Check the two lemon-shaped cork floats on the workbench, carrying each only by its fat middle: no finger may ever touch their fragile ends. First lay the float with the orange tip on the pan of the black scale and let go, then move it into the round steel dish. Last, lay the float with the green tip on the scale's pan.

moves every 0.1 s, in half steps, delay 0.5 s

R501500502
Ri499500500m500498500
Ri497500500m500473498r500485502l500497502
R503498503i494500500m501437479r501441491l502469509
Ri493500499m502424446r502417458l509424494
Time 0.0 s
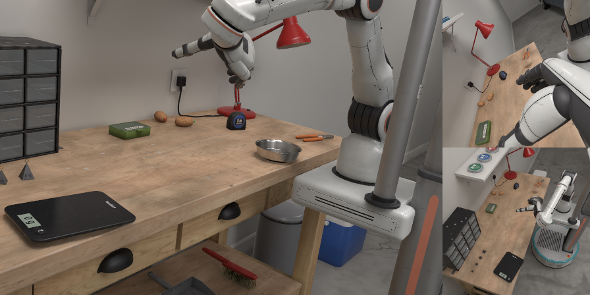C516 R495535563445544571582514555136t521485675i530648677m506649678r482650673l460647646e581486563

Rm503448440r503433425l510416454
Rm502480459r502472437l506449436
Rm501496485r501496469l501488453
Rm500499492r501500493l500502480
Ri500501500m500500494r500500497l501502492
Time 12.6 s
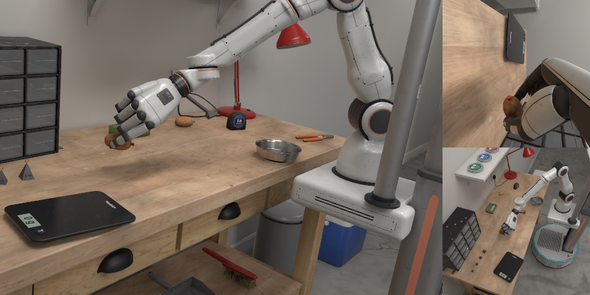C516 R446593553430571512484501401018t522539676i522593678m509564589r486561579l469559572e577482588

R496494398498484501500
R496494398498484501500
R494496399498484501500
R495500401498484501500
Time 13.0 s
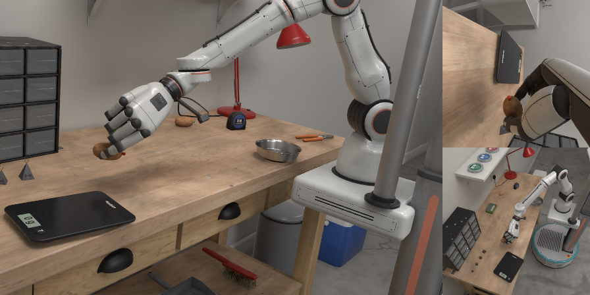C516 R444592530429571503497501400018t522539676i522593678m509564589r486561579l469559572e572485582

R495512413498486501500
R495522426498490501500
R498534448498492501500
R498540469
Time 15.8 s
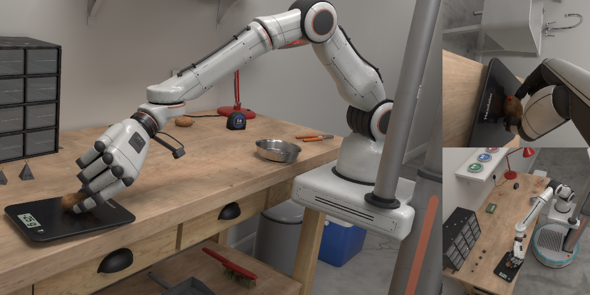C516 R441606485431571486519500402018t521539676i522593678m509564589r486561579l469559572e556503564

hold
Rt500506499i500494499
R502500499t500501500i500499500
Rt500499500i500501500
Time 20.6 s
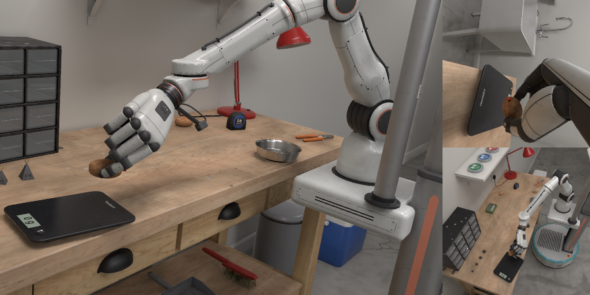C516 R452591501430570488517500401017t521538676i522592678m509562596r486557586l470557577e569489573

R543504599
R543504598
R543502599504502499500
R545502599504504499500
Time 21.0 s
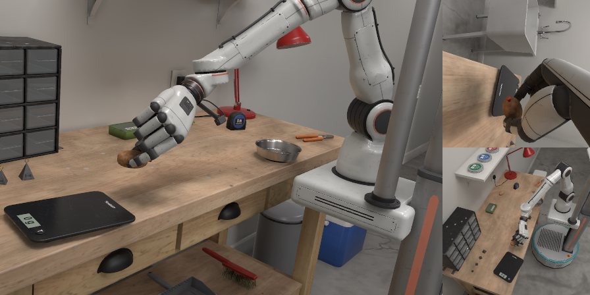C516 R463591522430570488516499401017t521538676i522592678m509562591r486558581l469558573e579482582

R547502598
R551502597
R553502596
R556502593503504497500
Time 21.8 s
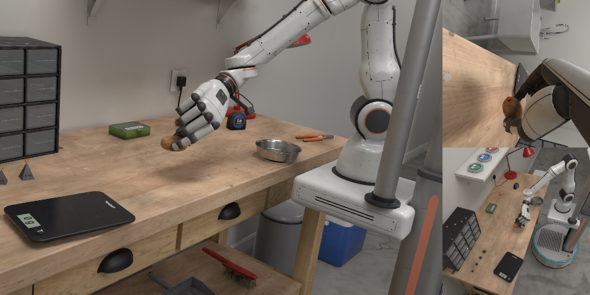C516 R483591564429570490514499401018t521538676i522592678m509564590r485560580l469559572e598475593

R571504582
R574502579503504497500
R578502576
R579502573
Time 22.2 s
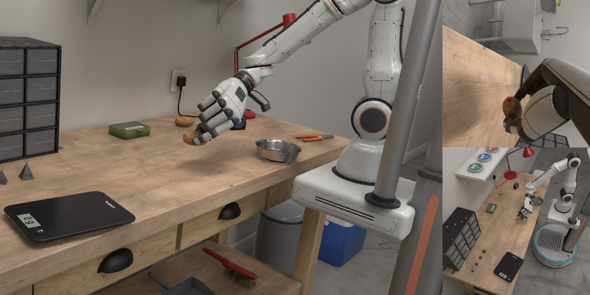C516 R496591583429570491512499401018t521538676i522592678m509564590r485560580l469559572e606474595

R583504572
R585504567
R586502562
R587502560503502497500
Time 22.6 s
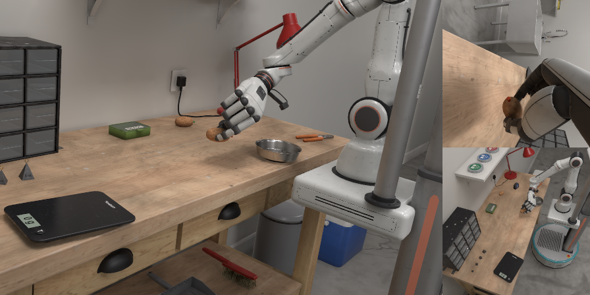C516 R514591602429570492511499401018t521538676i522592678m509564590r485560580l469559572e614474593

R589504559
R585506554
R574508547501502496500
R562512541
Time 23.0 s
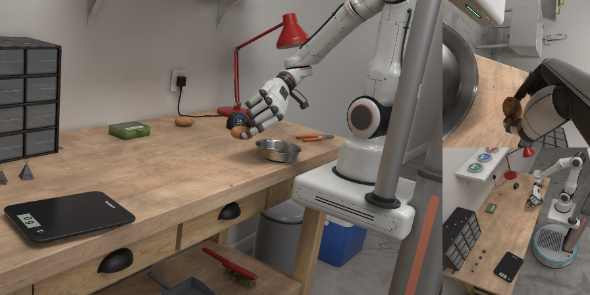C516 R531591615429569492511499401018t521538676i522592678m509564590r485560580l469559572e615473592

R547518533
R528522522
R516522516
R509514508
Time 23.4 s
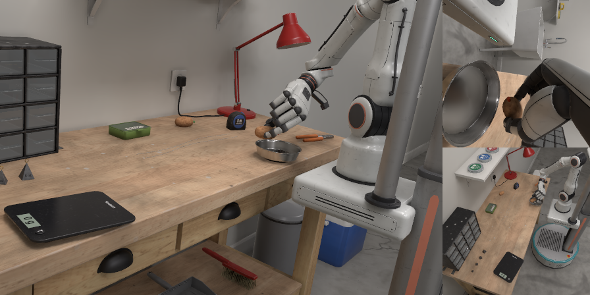C516 R549592626428569492510500401018t521538676i522592678m509564590r485560580l469559572e615473592

Rt502509498m500500499r500501499
R500500500
hold
hold
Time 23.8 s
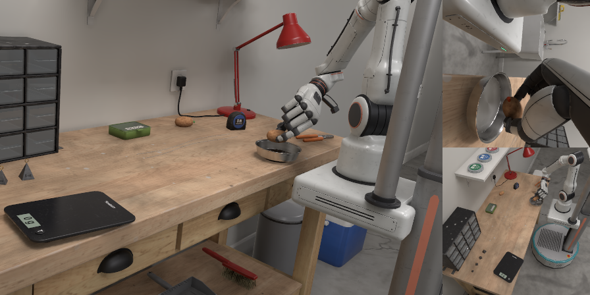C516 R558596632428569492510499401018t521538676i522592678m509564590r485560580l469559572e614474598

hold
R500500500
R500502500
hold
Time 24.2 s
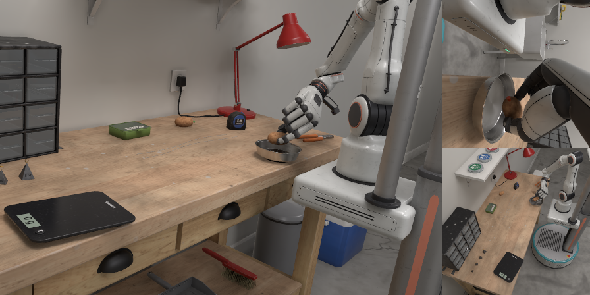C516 R559597633429570493510500400018t522538676i522592678m509564589r486561579l469559572e613474600

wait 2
R499502498
R499506498
R499508498
R499510498
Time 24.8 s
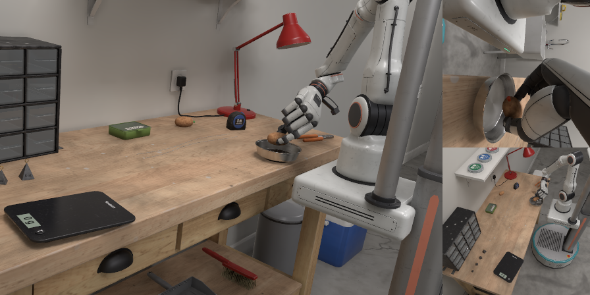C516 R558597633429570493510500400018t522538676i522592678m509564589r486561579l469559572e613474600

R499510498
R499510498t500509498
R501510497
R501510497
R499510498
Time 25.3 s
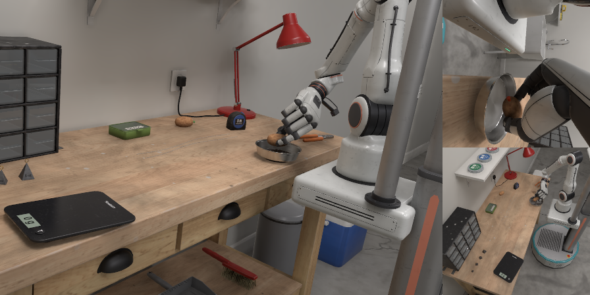C516 R558598633429570493510500400018t522538676i522592678m509564589r486561579l469559572e613474601

R500510500
R500510500
R500510500
R500510500
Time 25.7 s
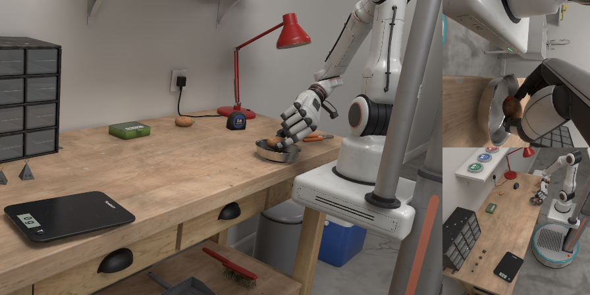C516 R558601632429570493510500400018t522538676i522592678m509564589r486561579l469559572e613474603

R502510499
R502510499
R500510500
R500498500
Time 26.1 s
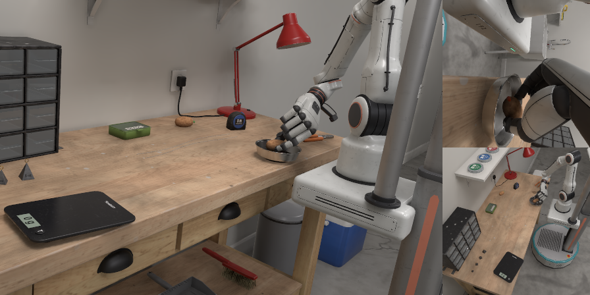C516 R558603632429570493510500400018t522538676i522592678m509564589r486561579l469559572e612475606

hold
hold
hold
hold
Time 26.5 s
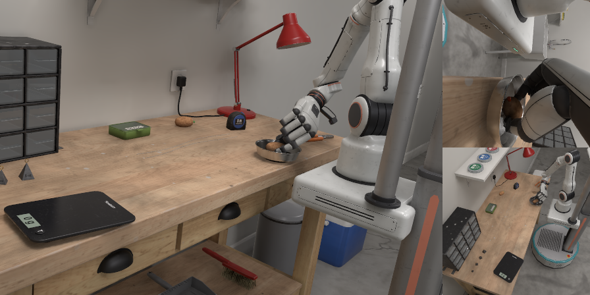C516 R558605632429570493510500400018t521538676i522592678m509564589r486561579l469559572e611475608

hold
R500500500t500505499i500495499
R500502500t500501500i500499500
Rt500499500i500501500
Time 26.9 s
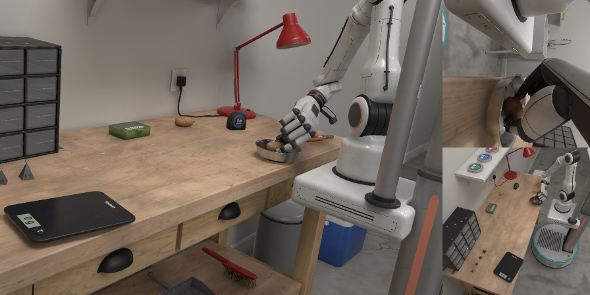C516 R558605632429570493510500400018t521538676i522592678m509564589r486561579l469559572e612475607

Rt500498500i500501500
Rt500498500i500502500
R502498499t500498500i500502500
R506484500t500493500i500508500m500499505r500499502l501498503
R509468501500502500500t500493500i500509500m500499508r500499505l500498504
R508454506497504499500t500494500m500499508r500496507l501497508
R506448513493506498500i500503500m500500509r500498508l500499506
R493450523487514498500m500500508r500500506l501500503
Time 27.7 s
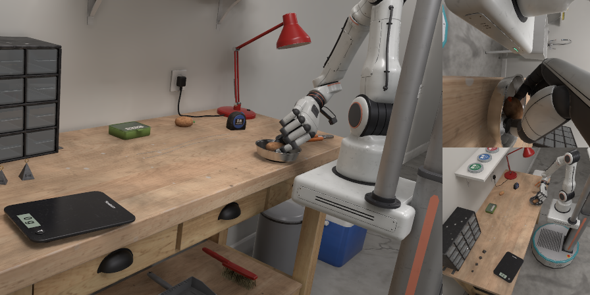C516 R558606632429570493510500400022t521536676i521595678m509564589r486561579l469559572e611475608

R480460534480522496500r500500506l501500502
R468474538475526494500r500500503l501500502
R463484540475526494500m499500502r500500503l500500502
R462492538475526495500l500500503
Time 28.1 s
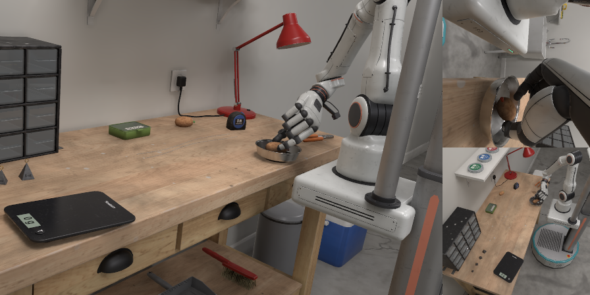C516 R560598633430571494507499400033t521529676i521604678m509562597r486557586l469556578e614474600

R462496538475528495500r500500501
R465498535475528495500
R465500535475528495500l501499501
R465500535475528495500
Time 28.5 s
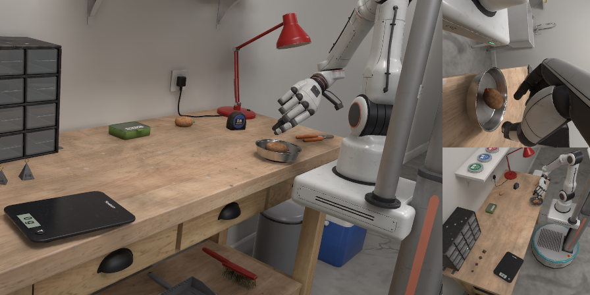C516 R556591639432573494493486401034t521528676i521605678m509562604r486557592l470556581e613474603

R466500532475528495500
R468498530477528495500
R468498530477528495500
R470498529477528495500
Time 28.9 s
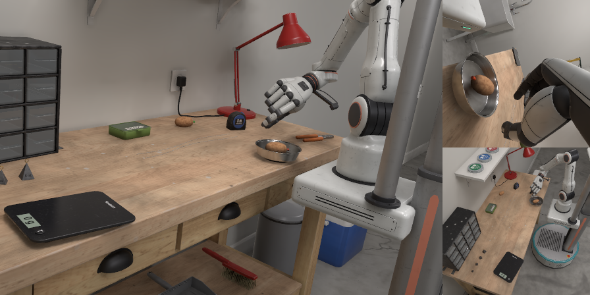C516 R547590648435576493470466411034t521528676i522605678m508562606r486558594l469556584e610477614

R470498531477526495500
R470500529477526493500
R470500529477528493500
R470498529477528495500
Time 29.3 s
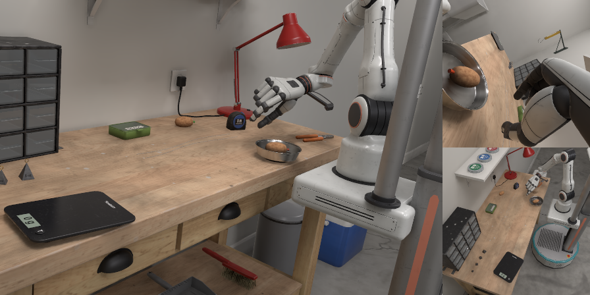C516 R540590655438578492451453427034t521528676i522605678m508562606r486557594l470555585e609478620

R470498529477528495500
R471498528477528495500
R471498528477528495500
R471498528477528493500
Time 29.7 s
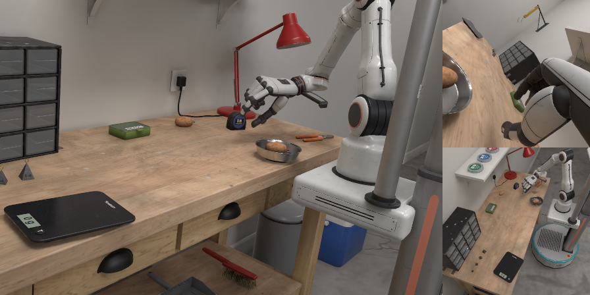C516 R534590661440580489437445445034t521528676i522605678m508562606r486557594l470555585e608480623

R471498528477528493500
R470498529477528495500
R470500529477528495500
R472500530477528493500
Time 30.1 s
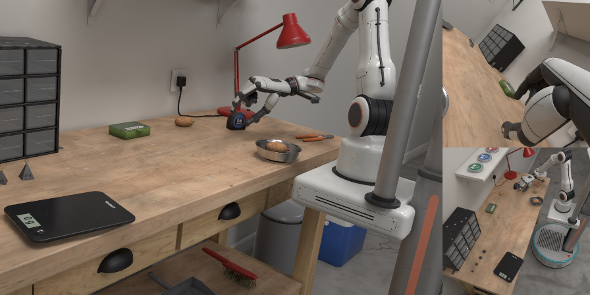C516 R527590669442580486424441473034t521528676i522605678m508562606r486557594l470555585e606481626

R471498528477528493500
R470496529477528493500
R470498531479528492500
R470498531479528492500
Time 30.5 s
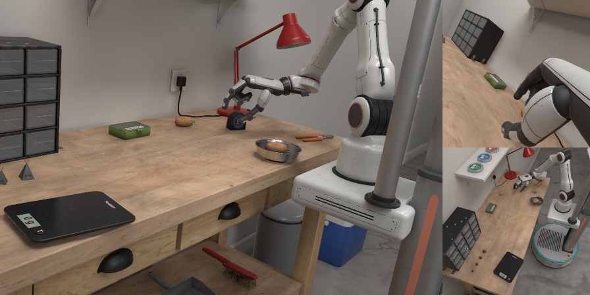C516 R521590674443581483418442497034t521528676i522605678m508562606r486557594l470555585e604481626

R470498529479528494500
R470498529477528495500
R468498532477528493500
R468498532479528492500
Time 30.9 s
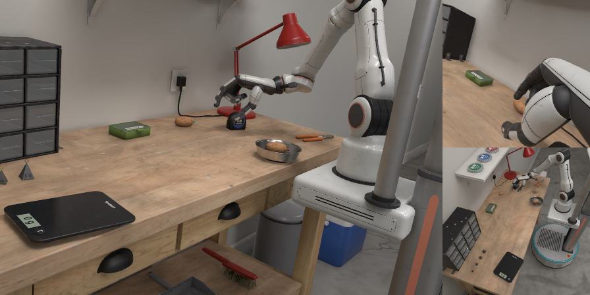C516 R513591682444580478418451528034t521528676i522605678m508562606r486557594l470555585e602481626

R467498534479528492500
R464500533479528492500
R464500533479528492500
R464504531479526492500
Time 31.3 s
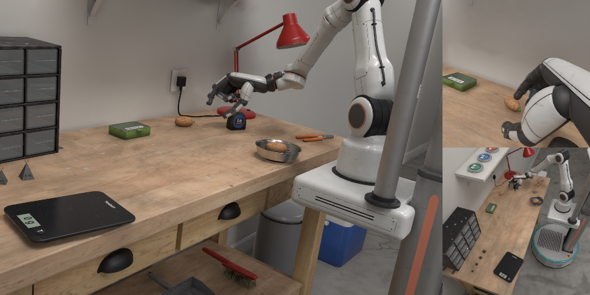C516 R507591688444579475423461550034t521528676i522605678m508562606r486557594l470555585e600482626

R461508530479526494500
R463512523481524494500
R470514512485520494500
R478518503490516495500
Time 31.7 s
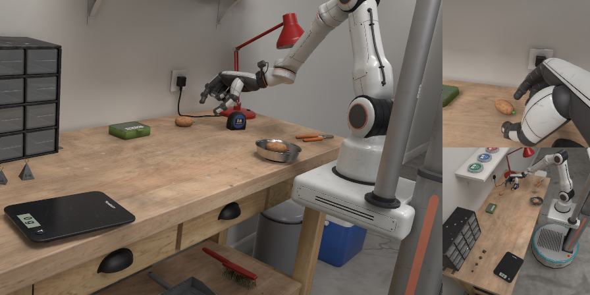C516 R499591695443577472433477571034t521528676i522605678m508562606r486557594l470555585e597483626

R486518496493512498500
R494508496496506499500
hold
R502498499
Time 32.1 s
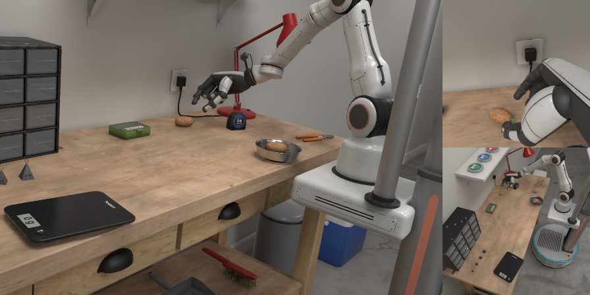C516 R491594702441575469447493584034t521528676i522605678m508562606r486557594l470555585e592485628

hold
hold
hold
R501498497
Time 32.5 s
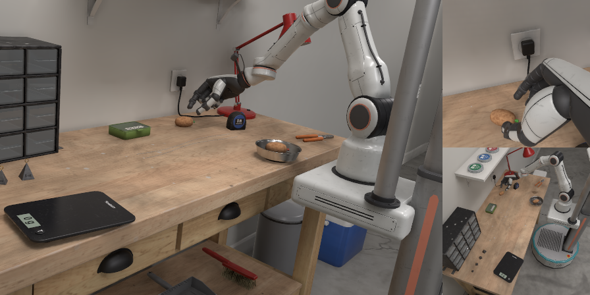C516 R487597702440574469454501589034t521528676i522605678m508562606r486557594l470555585e589486629

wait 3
R496508493
R488520489t500504500i500496500m500500498r500500499l500501499
R481532487t500502500i499498500m500499500r500499500l500501500
R479534488503502501500i500498500
R479532488t500505499i500495499m500500499r500500498l501500498
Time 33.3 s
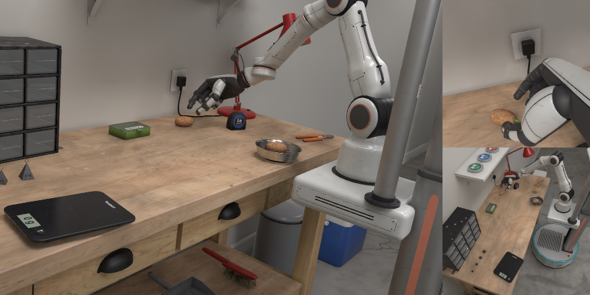C516 R487597702441574469454501589034t521528676i522605678m508562606r486557594l470555585e589486629

R483526487t500499500i500499500m500501500r500501500l500499500
R489520491t500503500i500496500m500501499r500501499l500500499
R492514494t500499501i499501501m500500502r500500501l500500501
R495506497t500502500i500497499m500500501
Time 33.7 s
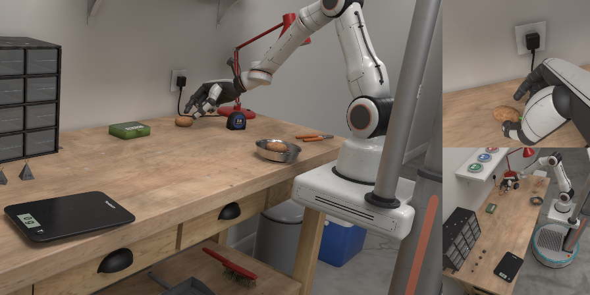C516 R484603700441574469454501589030t521530676i521603678m509561605r486557594l470556584e587488630

Rt500499501i500501500
Rt500499500
hold
Rt500503500i499498500
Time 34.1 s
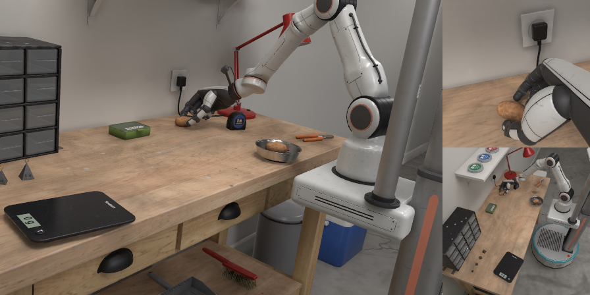C516 R480609698440575470455500589027t521532676i522600678m509562604r486557593l469556584e583490632

R501500497t500505500i499495500
R499502498i500495500
Rt500504500i500494500
Rt500504500i500494500
Rt500504500i500494500
Rt500499500i500498500
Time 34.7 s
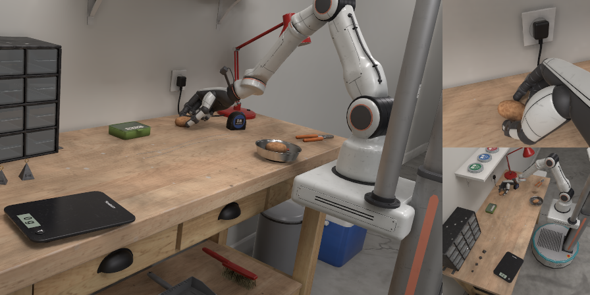C516 R480609698440574470455500589028t521532677i522601678m509562605r486557594l470556584e582491633

Rt500503499i500495498r500500499l501500499
R502496499t501508498i501492497m500500496r500500496l501501497
R501484497t501511498i501491498l501501496
R503468495m500500495r500500496l501501496
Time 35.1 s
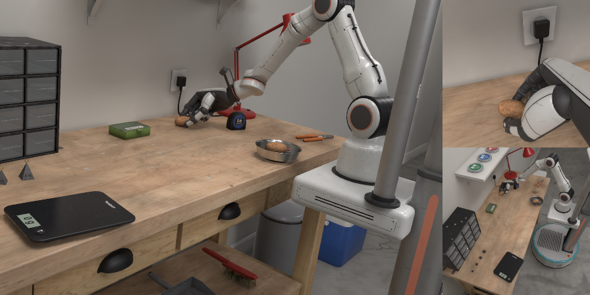C516 R479610698440574470455500589019t521538677i522595678m509562605r486557594l470556584e582491633

R500450487500498500500m500500495r500500496l501501497
R498440473i501491498r500500496l500501497
R492444444500496500500m500500496r500501496l500500497
R486458412500494500500m500500496r500501496l500501497
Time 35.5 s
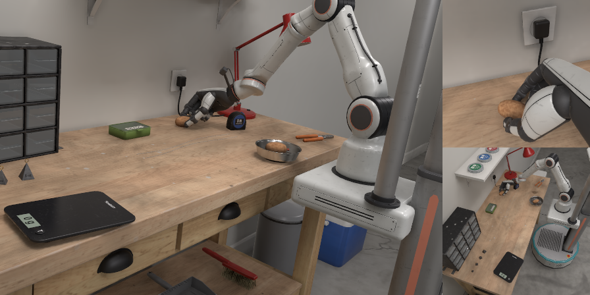C516 R479610698440574470455500589018t521538676i522592678m509562604r486557592l470556583e582491633

R481478399499494498500
R480490393500494500500m500500496r499501496l500501497
R481498392498494501500
R483498392498494501500m500501497r499502498l500501498
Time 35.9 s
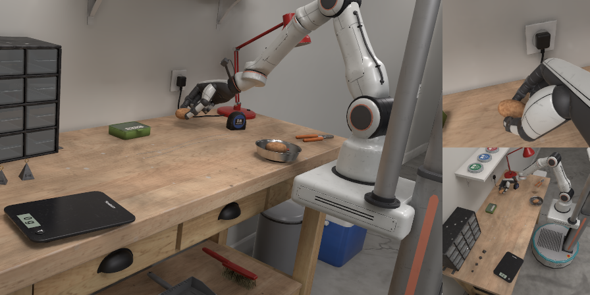C516 R479600695440574470455500589017t521539677i522593678m509562598r486557587l470557578e586487627

R483498392498492501500
R481498392500492500500m500502498r500502499
R482498394500492500500
R483498396498492501500
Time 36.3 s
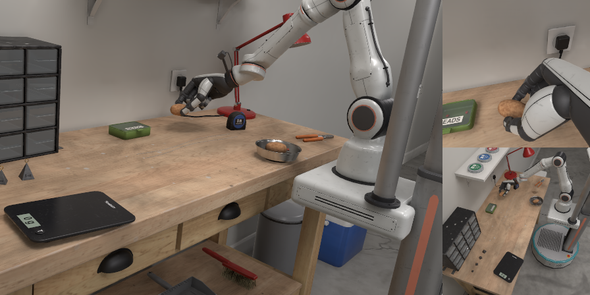C516 R475594671442575468451499587017t521539677i522593678m509562592r486558581l469559574e590480613

R484498400498492501500
R485498404498492501500
R485498410498492501500
R486498414498494501500
